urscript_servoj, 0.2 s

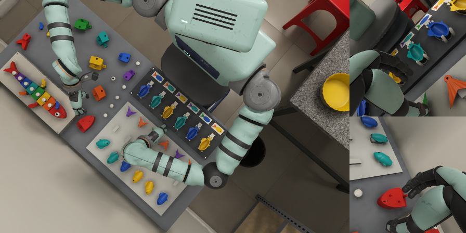R joints 65 82 -62 118 85 -54 44, 501 -236 921, 0 0 -100, 86 51 0, 48, tips 13 9 105, 20 70 105, 6 70 105. L joints 76 33 -67 88 154 -129 -61, 396 69 868, 0 2 -100, 100 1 0, 48, tips 13 -9 105, 20 -70 105, 6 -70 106. Torso joints 220. Base. Camera 357 121 1838, -7 -6 -100, -67 74 0
servoj([1.1391, 1.4265, -1.0849, 2.0559, 1.4753, -0.9476, 0.7617]) # right
rq_move(103) # right
set_thumb([0.013, 0.009, 0.105]) # right
set_index([0.020, 0.070, 0.105]) # right
set_middle([0.006, 0.070, 0.105]) # right
servoj([1.3255, 0.5739, -1.1636, 1.5419, 2.6947, -2.2498, -1.0573]) # left
rq_move(102) # left
set_thumb([0.013, -0.009, 0.105]) # left
set_index([0.020, -0.070, 0.105]) # left
set_middle([0.006, -0.070, 0.106]) # left
set_torso([0.220])
set_base([0.000, 0.000, 0.0000])

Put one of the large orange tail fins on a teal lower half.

servoj([1.1357, 1.4309, -1.0840, 2.0563, 1.4764, -0.9415, 0.7562]) # right
servoj([1.3275, 0.5708, -1.1651, 1.5413, 2.6944, -2.2490, -1.0545]) # left
set_thumb([0.013, -0.008, 0.105]) # left
set_middle([0.006, -0.070, 0.105]) # left
set_base([0.008, 0.030, -0.0013])
